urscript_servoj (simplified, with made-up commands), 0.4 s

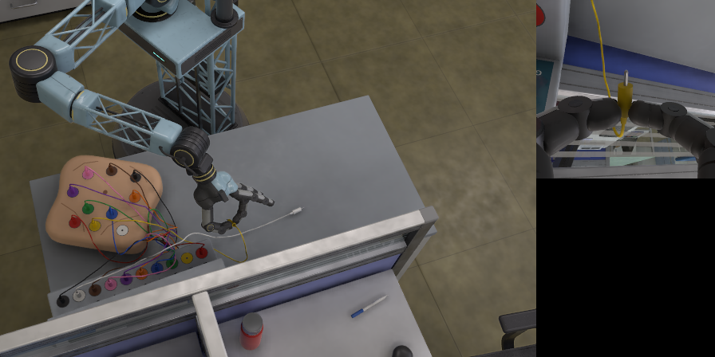R joints -7 83 89 106 -98 56 -54, 416 700 205, 0 57 -82, -99 13 9, 5, tips 0 -16 158, 30 115 164, 0 12 161, -30 115 165. Torso joints 548. Base. Camera 952 1186 1811, -39 -28 -88, -67 74 6
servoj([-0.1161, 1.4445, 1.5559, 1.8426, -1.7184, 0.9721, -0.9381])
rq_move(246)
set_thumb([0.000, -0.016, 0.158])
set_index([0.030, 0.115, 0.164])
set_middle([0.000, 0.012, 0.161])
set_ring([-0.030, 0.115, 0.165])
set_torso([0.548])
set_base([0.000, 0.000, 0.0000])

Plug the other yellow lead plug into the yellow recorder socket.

servoj([-0.1011, 1.4391, 1.5488, 1.8365, -1.6883, 0.9346, -0.9981])
rq_move(255)
set_thumb([0.000, -0.013, 0.157])
set_middle([0.000, 0.007, 0.158])
set_torso([0.547])
set_base([0.000, 0.000, -0.0004])
